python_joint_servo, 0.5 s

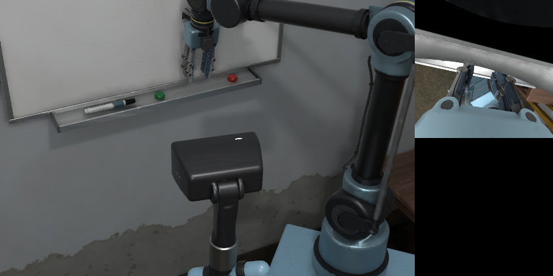R joints -70 -2 99 -5 81 25, 466 517 993, 11 12 -99, 72 -70 0, 44. Camera -1130 -63 1970, 77 26 -58, 33 -94 1
arm.servo_j([-1.224, -0.038, 1.731, -0.079, 1.413, 0.432])
arm.gripper.move(0.044)

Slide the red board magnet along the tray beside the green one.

arm.servo_j([-1.032, -0.109, 1.736, -0.059, 1.398, 0.247])
